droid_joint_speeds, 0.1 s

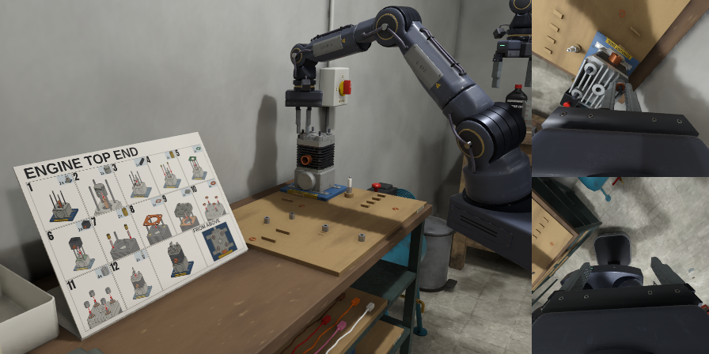R joints -14 5 20 99 -18 88 36, 340 -125 1210, 0 0 -100, 0 -100 0, 110. L joints 7 41 -25 56 -2 77 131, 556 447 1064, 0 1 -100, 40 91 0, 16. Torso joints 576. Base. Camera -724 959 1298, 92 -28 -27, -29 -96 0

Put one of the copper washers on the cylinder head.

[0.00, 0.00, 0.00, 0.00, 0.00, 0.00, 0.00, 0.00, 0.00, 0.00, -0.01, -0.01, 0.01, 0.01, 0.04, 0.71, 0.000, 0.000, 0.000, 0.00]
